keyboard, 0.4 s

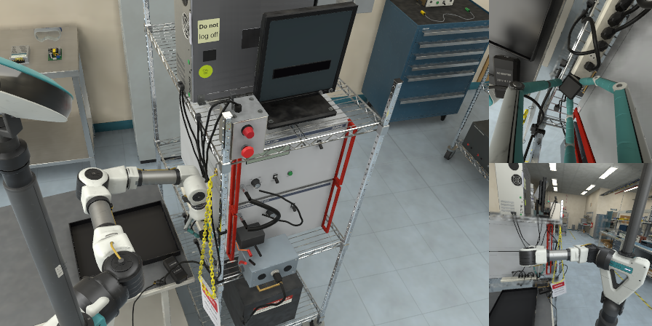R -68 1511 1225, 10 99 11, 94 -13 32, 40, tips 0 -26 197, 24 14 198, -23 12 198. Base. Camera 1608, 4 67 74, 100 -6 0

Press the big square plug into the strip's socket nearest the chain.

> d4 f7 w9 q2 j2 x14 middle 2 0 0
